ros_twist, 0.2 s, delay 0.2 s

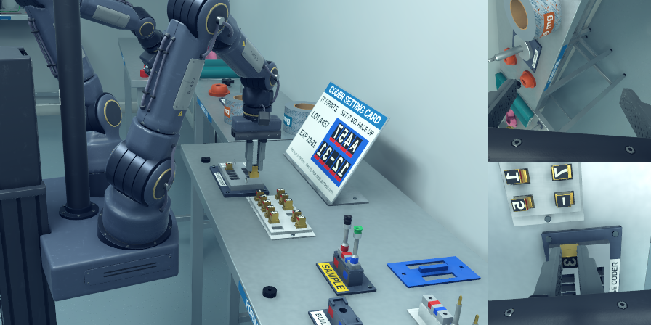R 376 -92 79, 0 -1 -100, -98 21 0, 15. L 348 408 208, 58 41 -71, -74 -11 -66, 110. Base. Camera -262 -1289 602, 42 83 -36, 90 -44 4

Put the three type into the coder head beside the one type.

right_twist: {linear: {x: -0.022, y: 0.175, z: -0.021}, angular: {x: 0.00, y: 0.00, z: 0.00}}
right_gripper: {position: 0.008}
left_twist: {linear: {x: 0.000, y: 0.002, z: -0.001}, angular: {x: 0.00, y: 0.00, z: 0.00}}
left_gripper: {position: 0.110}
cmd_vel: {linear: {x: 0.000, y: 0.000}, angular: {z: 0.00}}
